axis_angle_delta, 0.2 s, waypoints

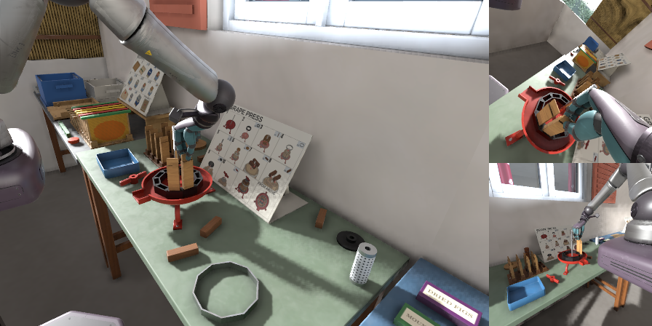R 493 -49 205, 0 8 -100, -11 99 8, 2, tips 15 38 124, 23 55 125, 6 54 126, -10 43 55, -22 42 51. Base. Camera 160 -728 569, 56 69 -46, 79 -61 5

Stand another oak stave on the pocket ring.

position: 0.0 0.0 -0.7; rotation: 0.18 0.98 -0.02 0.2; gripper: 0.0; thumb: 0.0 0.6 -0.2; index: 0.0 -0.3 -0.1; middle: 0.0 -0.3 -0.1; ring: 0.0 0.0 0.0; little: 0.0 0.0 0.0
base: 0.0 0.0 0.0
